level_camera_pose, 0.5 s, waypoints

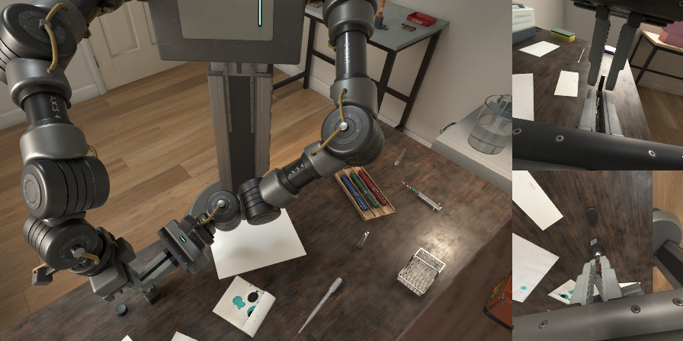R -234 603 309, 19 97 17, -54 -4 84, 13. L -221 630 321, -73 26 -63, -65 0 76, 7. Base. Camera 707, 0 71 71, 100 0 0
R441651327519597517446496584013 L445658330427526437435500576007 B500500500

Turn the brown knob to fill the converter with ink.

R442651327519597517402520494013 L445658330427526437435500576000
